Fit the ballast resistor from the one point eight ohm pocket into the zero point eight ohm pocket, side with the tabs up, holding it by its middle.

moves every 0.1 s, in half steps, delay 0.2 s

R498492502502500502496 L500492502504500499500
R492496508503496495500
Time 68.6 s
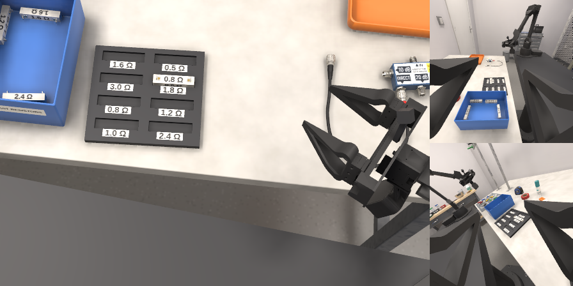C569 R537689333416508553553528580066 L413666362598508479478527406066

R477504515501490487494
R455512530501482477500
R434520545501478469496
R422526556502474465500
R419530561504474462497
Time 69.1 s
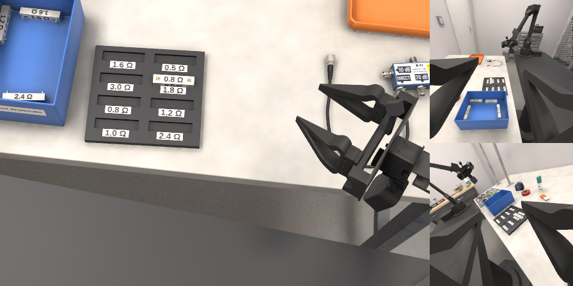C569 R533691336414516548551525582054 L413666362598508479478527406066

R420532563504474462500
R420532563504474460496
R420534563504474460500
R420534565506474462496
R420536565506474462500
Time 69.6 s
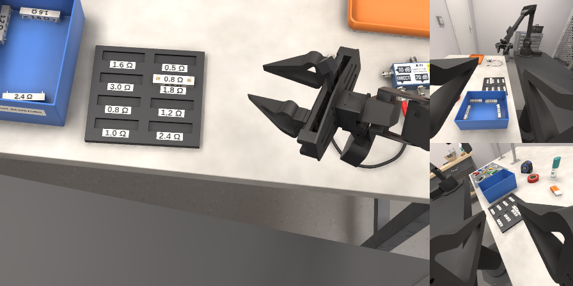C569 R519700347414540533541514590047 L413666362598508479478527406066

R422540562506474462496
R421542558506472462500
R422546554506472462497
R425550551506470462500
R429556549508470461500
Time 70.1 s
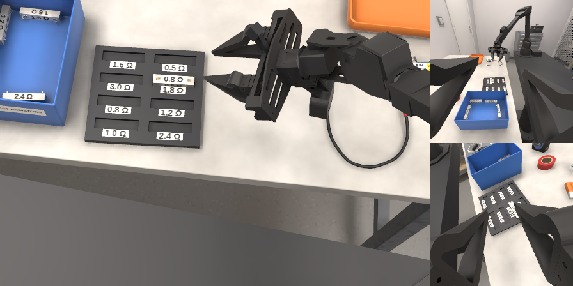C569 R506709357422560520530507595039 L413666362598508479478527406066

R436558545506472464500
R447556536507474466500
R461546529506478472500
R474534522506482480500
R483516516506488489500
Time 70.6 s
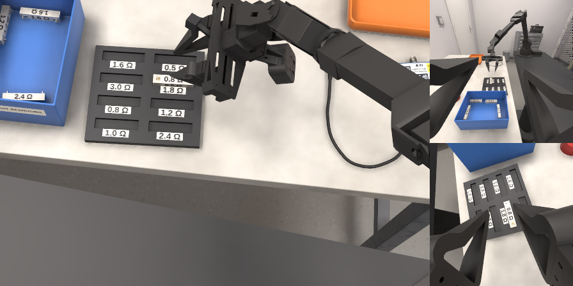C569 R494725366440580506512502599036 L413666362598508479478527406066

R487502515507494496500
hold
hold
hold
R485480507
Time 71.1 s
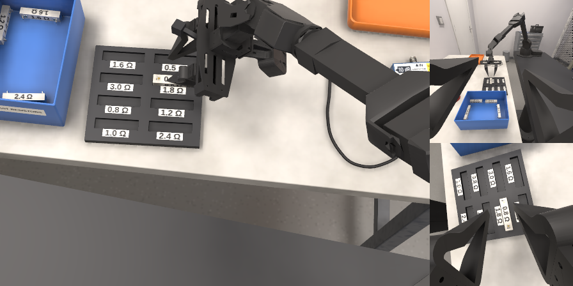C569 R493731367447585503507500600036 L413666362598508479478527406066

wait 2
R488492509504500501500
R488504511502502500500
R488518513500504500500
R487522513500504502500
R487520513
R484516512
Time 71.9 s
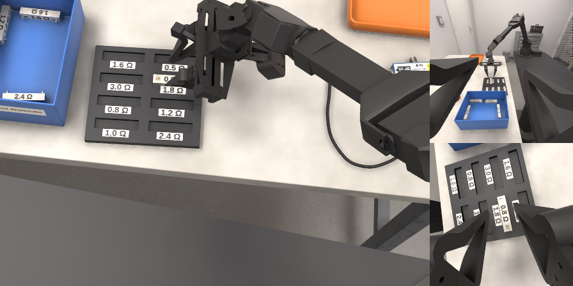C569 R493735368448586503508502600036 L413666362598508479478527406066

R484506512
R484498512
hold
R486484509507498503500
hold
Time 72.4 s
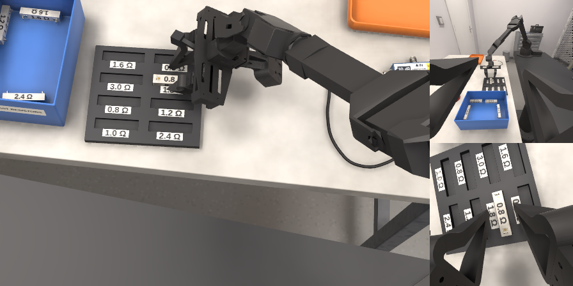C569 R493741368449586503509503600036 L413666362598508479478527406066

hold
hold
R491486506503498503492
R493490504503500503464
R495490503
hold
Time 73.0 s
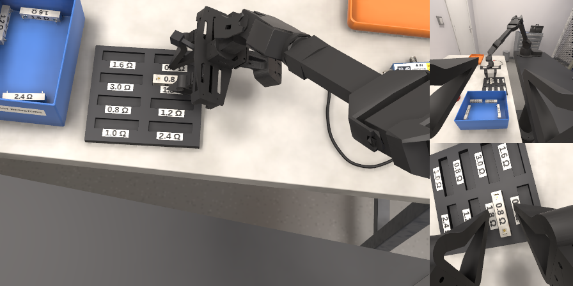C569 R493742368449586503509502600028 L413666362598508479478527406066

R497490503502500502500
R497484503
R495464505
R493442506505500503500
R482424504511498502500
R466408503519498502500
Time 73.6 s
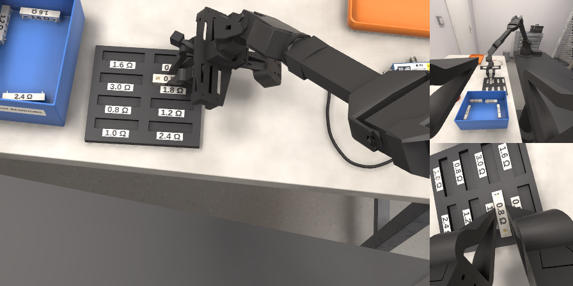C569 R493742368449586503509503600014 L413666362598508479478527406066

R437402493525498503500
R409412479527498502500
R390444467527496500500
R385474462524496499500
R404494472524496499500
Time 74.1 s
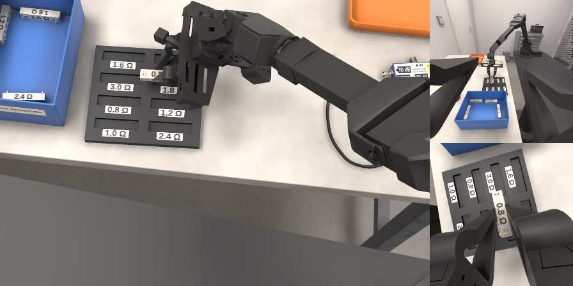C569 R487734366452587509510495599014 L413666362598508479478527406066

R435514482520496498500
R462512496
R477496507511500502500
hold
R484478510507500505500
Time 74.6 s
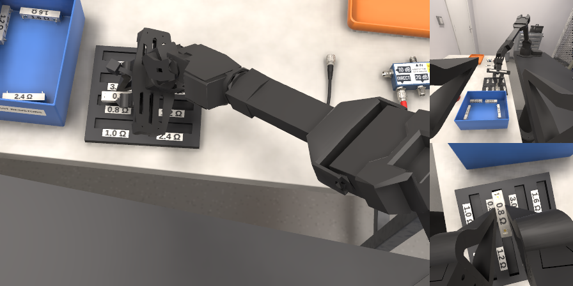C569 R473738360455587517507484598014 L413666362598508479478527406066

hold
hold
hold
R480482504506498507500
R478488503506498509500
R480492502
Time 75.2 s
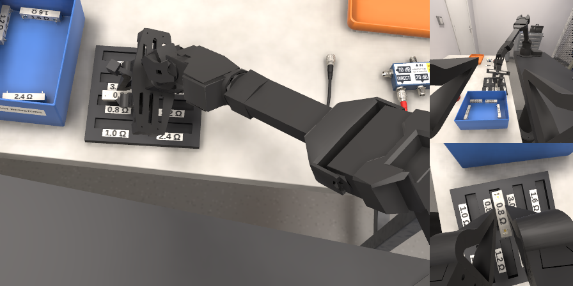C569 R473739361455587519508483598014 L413666362598508479478527406066

R482492500506498507500
R481490498
R480488494
R478488493501498504500
R478484495497498505500
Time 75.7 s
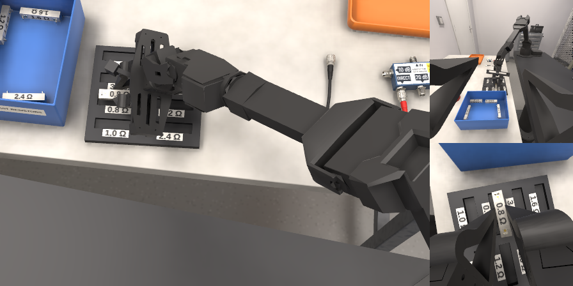C569 R472740361453586520508481598014 L413666362598508479478527406066

R482484504490500508500
R490486510480502511500
R494482518476502513500
R497480521476502513500
R496480519484502512500
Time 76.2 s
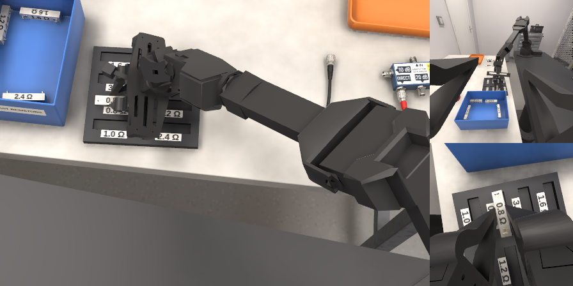C569 R471741359451586513507489599014 L413666362598508479478527406066

R494478520492502508500
hold
hold
hold
hold
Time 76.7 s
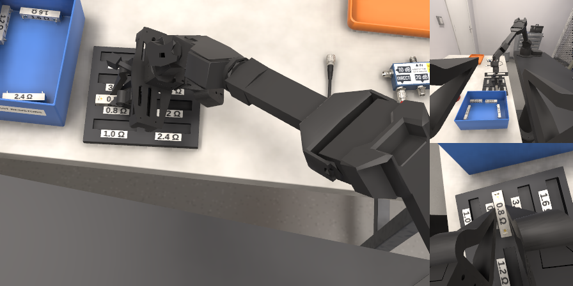C569 R471742360448586503507501600014 L413666362598508479478527406066

R494476518503502505514
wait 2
R494476518505502505500
R494462518
R492438518508500507500
R496410517508500507508
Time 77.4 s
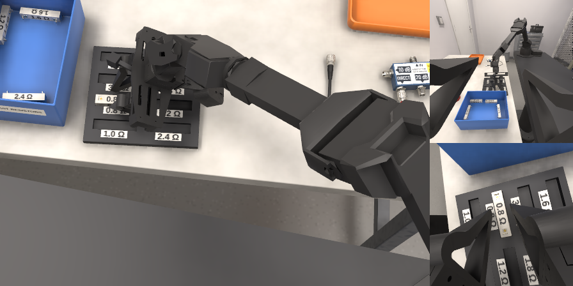C569 R471742360448585503508501600028 L413666362598508479478527406066

R502376518
R518354517
R540352514508500507500
R545376510
R534406513
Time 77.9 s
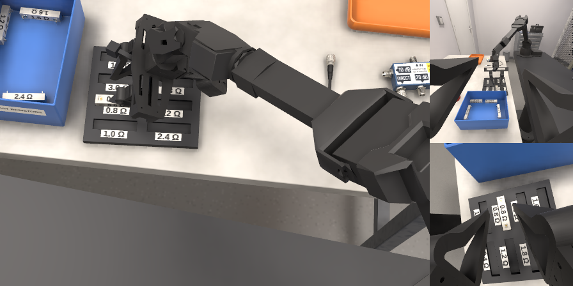C569 R472731359448585503506500600036 L413666362598508479478527406066

R517436511
hold
hold
hold
hold
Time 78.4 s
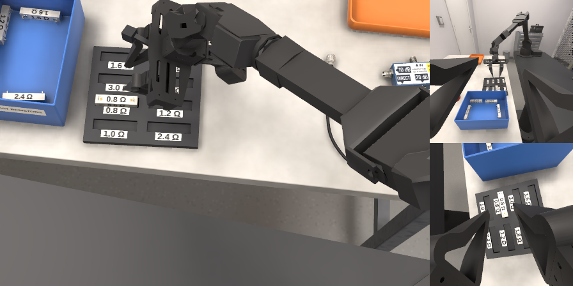C569 R478723360448586503507500600036 L413666362598508479478527406066

hold
hold
hold
hold
hold
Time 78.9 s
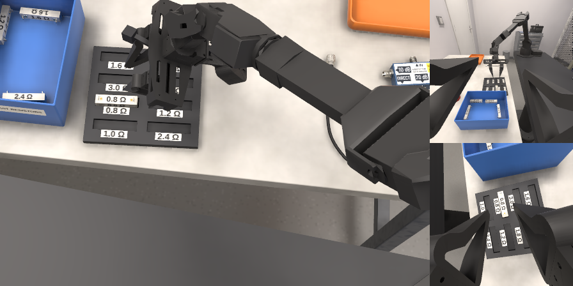C569 R478723360448586503507500600036 L413666362598508479478527406066

hold
hold
hold
hold
hold
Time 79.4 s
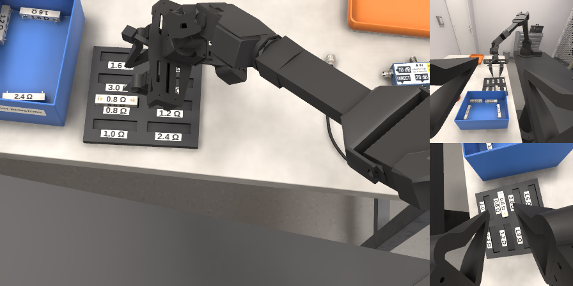C569 R478723360448586503507500600036 L413666362598508479478527406066

done
